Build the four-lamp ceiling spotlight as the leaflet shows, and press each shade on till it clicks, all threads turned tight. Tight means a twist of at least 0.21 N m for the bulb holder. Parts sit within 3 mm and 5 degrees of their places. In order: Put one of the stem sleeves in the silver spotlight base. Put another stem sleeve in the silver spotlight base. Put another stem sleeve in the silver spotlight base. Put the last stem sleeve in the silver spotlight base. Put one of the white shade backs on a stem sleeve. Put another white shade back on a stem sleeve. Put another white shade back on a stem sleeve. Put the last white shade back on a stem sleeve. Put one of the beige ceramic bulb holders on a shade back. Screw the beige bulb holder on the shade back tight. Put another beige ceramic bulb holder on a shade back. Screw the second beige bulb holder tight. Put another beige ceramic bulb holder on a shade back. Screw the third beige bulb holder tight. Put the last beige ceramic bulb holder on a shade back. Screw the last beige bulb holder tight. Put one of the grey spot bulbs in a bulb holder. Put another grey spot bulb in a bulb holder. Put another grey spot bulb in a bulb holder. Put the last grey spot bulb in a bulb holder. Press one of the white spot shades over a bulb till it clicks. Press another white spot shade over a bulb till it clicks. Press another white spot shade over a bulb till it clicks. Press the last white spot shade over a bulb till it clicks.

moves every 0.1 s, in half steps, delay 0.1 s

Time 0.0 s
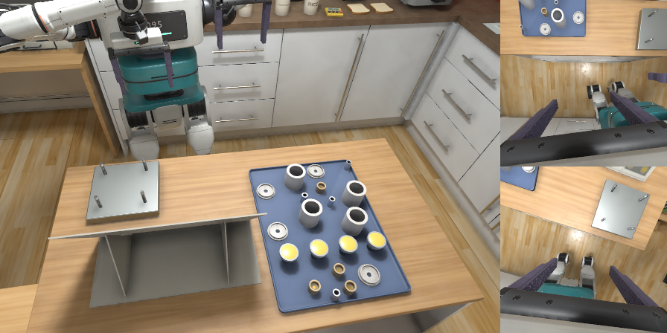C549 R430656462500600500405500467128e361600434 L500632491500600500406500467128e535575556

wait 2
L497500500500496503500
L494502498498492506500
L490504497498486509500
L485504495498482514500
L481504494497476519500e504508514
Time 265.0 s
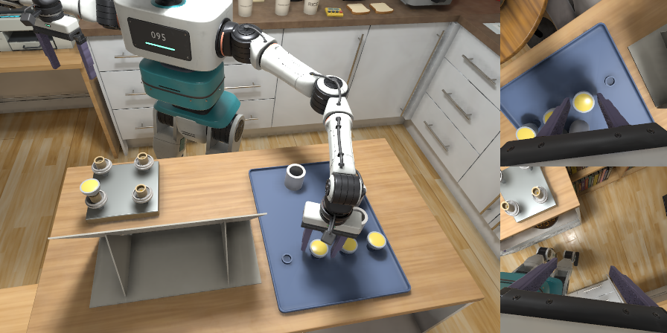C549 R368656480500600500406500535128e314615525 L556703355500600500402500522066e559632430

hold
hold
hold
hold
L500484500500500500490
L500468500
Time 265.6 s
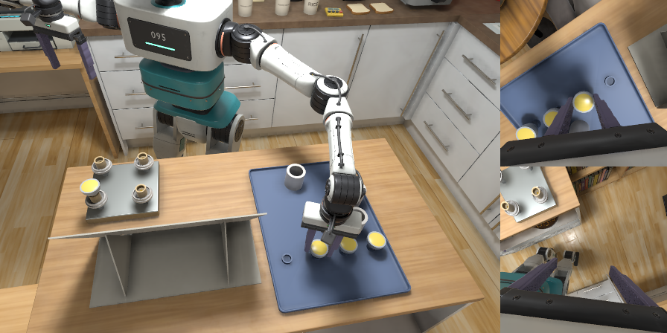C549 R368656480500600500406500535128e314615525 L555702355500600500402500522048e559632431

L497450500
L492438503
L475426513
L459420523
L437432533e510480513
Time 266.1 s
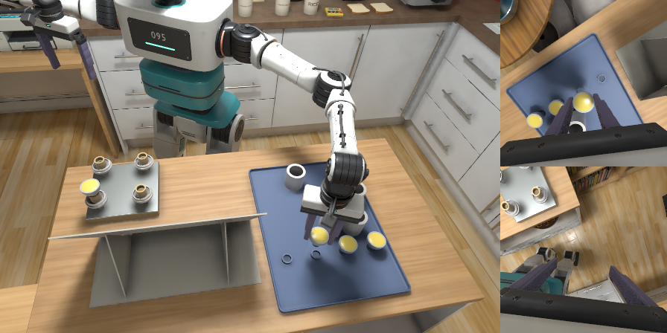C549 R368656480500600500406500535128e314615525 L550684358500600499402500522048e560627432

L419454541e511484512
L410474546
L406488548
L404498547
L403500546
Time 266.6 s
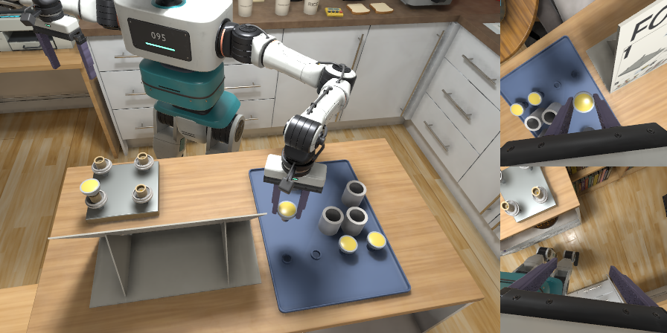C549 R368656480500600500406500535128e314615525 L527677370501600499402501522048e562626435

L400500543
L399500540
L398500539e472496471
L399498537e468490470
L399498537
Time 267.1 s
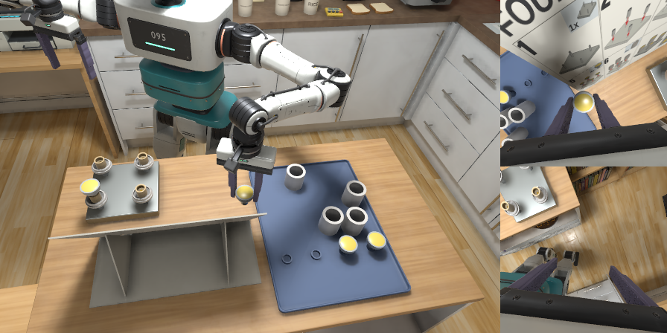C549 R368656480500600500406500535128e314615525 L500677381501600499402501522048e556625428

L401498536
L399498534
L399498532
L399498532
L398498533
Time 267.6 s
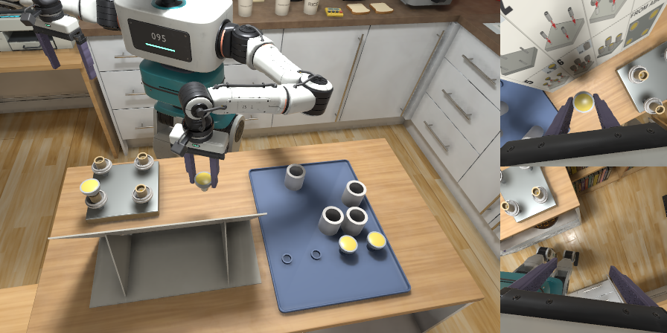C549 R368656480500600500406500535128e314615525 L473676391501600500402501522048e541624417

L399498534
L400498533e421488469
L399498532
L399498532
L400500533
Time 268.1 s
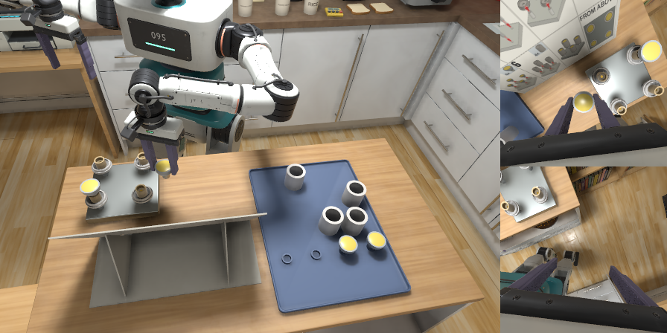C549 R368656480500600500406500535128e314615525 L445676400501600500402501522048e518622409

L399498532
L398498533
L398498533e405488503
L400498533e407486510
L402498531e408492515
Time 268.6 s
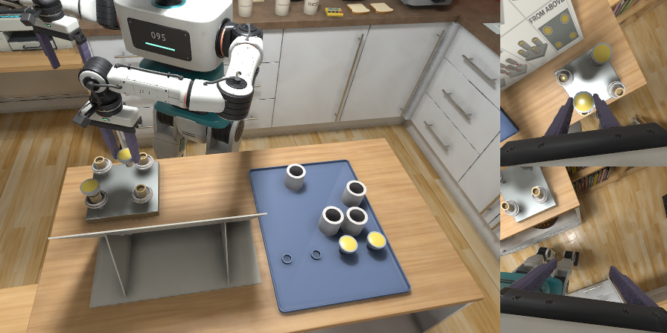C549 R368656480500600500406500535128e314615525 L417675410501600500402501522048e491620409

L406500530e411496521
L416504528e421496524
L436508519
L458508512
L480504504
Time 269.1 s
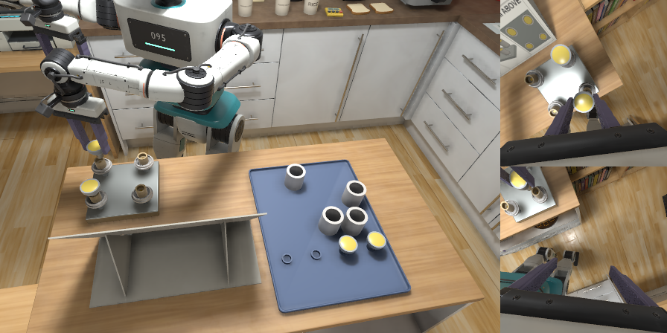C549 R368656480500600500406500535128e314615525 L398676416501600500402501522048e472619415

L496502502
L500500500
hold
hold
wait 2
L502508501
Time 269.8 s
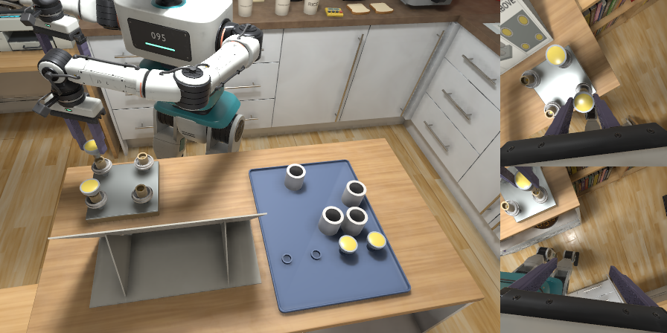C549 R368656480500600500406500535128e314615525 L397677416500600500402500522048e471620415

L502516501
L500518500
L500516500
L500516500
L500516500
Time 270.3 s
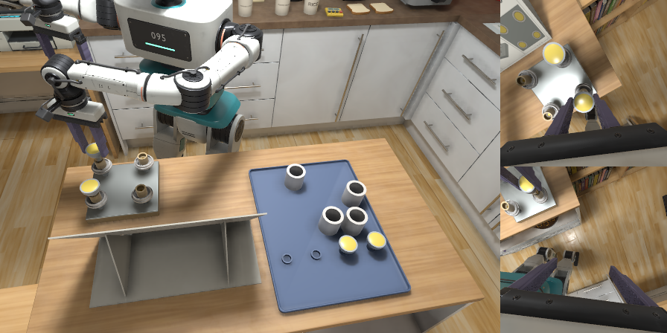C549 R368656480500600500406500535128e314615525 L397681417500600500402500522048e472622415

L500516500
L500514500
L500508500
hold
hold
L500502500500500500518
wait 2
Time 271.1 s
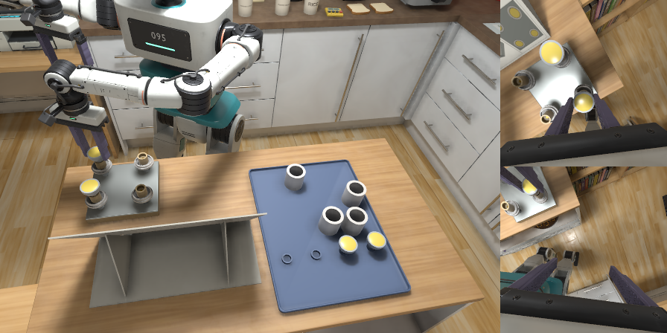C549 R368656480500600500406500535128e314615525 L397684417500600500402500522048e472623415

hold
hold
hold
L500490500
L500472500
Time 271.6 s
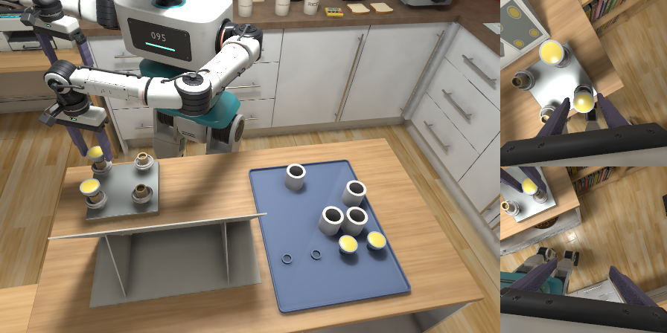C549 R368656480500600500406500535128e314615525 L397683417500600500402500522066e472623415

L510454498
L528442492
L554452483e551474483
L583480474500500500500e579486476
L598502469497502500500
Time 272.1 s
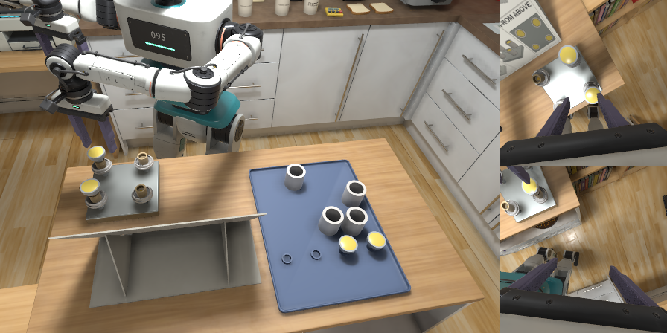C549 R368656480500600500406500535128e314615525 L408672413499600499402500522066e483618411

L601508468
L600508470
L600508470
L600508470498502499500
L601510468
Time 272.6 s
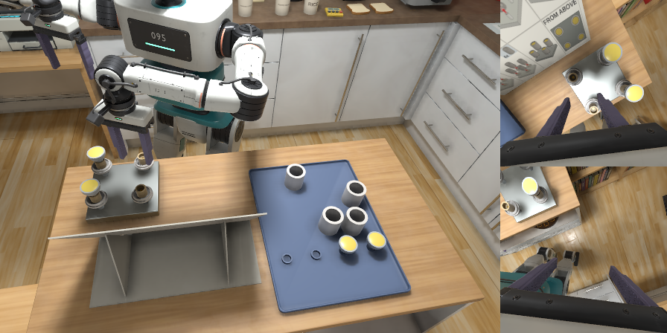C549 R368656480500600500406500535128e314615525 L436674404499600497403499524066e510621408

L601508468498500499500e592504516
L600508470498500499500e594504523
L598508469e587504528
L600508467498502499500
L600508470
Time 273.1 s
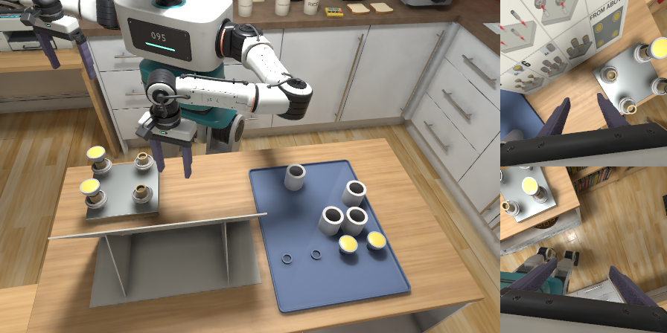C549 R368656480500600500406500535128e314615525 L463677395498600496403500525066e536623415

L600508470498500499500
L600508470498500499500
L600508467
L600508467497500500500
L600508470
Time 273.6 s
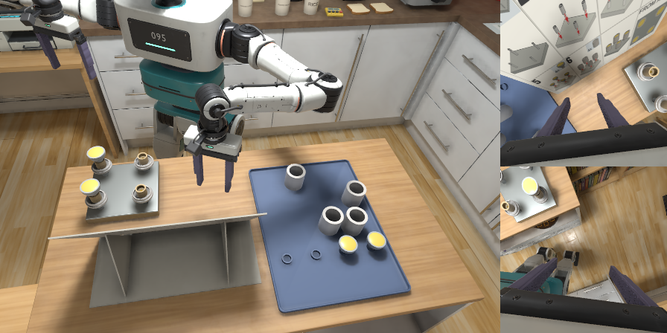C549 R368656480500600500406500535128e314615525 L490679386498600494403499525066e555626427

L600508470498502499500
L600508470498502499500
L600508470
L600506467497500500500
L600508467496500499500
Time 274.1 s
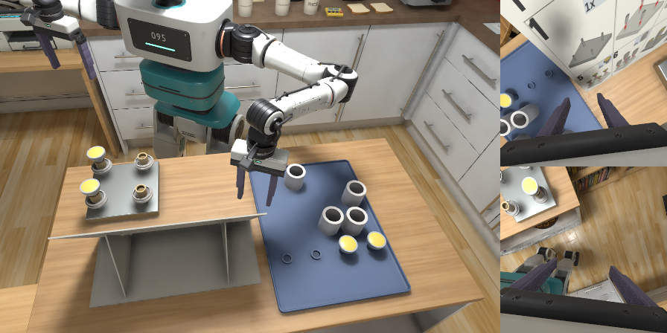C549 R368656480500600500406500535128e314615525 L517681378497600493404499526066e566628439

L600508470
L600508470497500500500
L600508467497502500500
L601508468
L598506469
